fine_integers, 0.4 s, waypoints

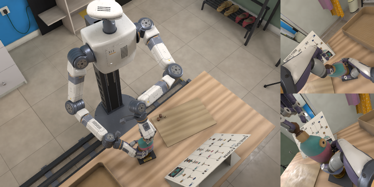R 582 -113 156, 14 93 -34, 99 -15 1, 51, tips 16 13 124, 22 78 126, 5 80 125, -12 80 122, -27 76 109. L 594 -117 305, -1 0 -100, -100 0 1, 21, tips 17 -19 124, 16 -66 125, 7 -43 75, -10 -40 66, -22 -39 60. Base. Camera 1062 -454 1673, -45 29 -84, 55 84 0
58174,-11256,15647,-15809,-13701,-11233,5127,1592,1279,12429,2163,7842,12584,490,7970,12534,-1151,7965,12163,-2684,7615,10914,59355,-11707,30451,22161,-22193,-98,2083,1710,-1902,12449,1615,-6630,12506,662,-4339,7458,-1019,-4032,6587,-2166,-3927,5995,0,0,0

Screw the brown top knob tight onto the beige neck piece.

58097,-11195,14928,-15862,-13721,-11104,3636,1176,4975,11443,2048,6057,12275,437,6697,12301,-1138,7563,12127,-2676,7482,10920,59530,-10092,30384,22201,-22186,-58,760,1288,-2538,12420,1504,-7024,12512,657,-4326,7406,-1022,-4026,6552,-2141,-3937,5999,-5,3,0
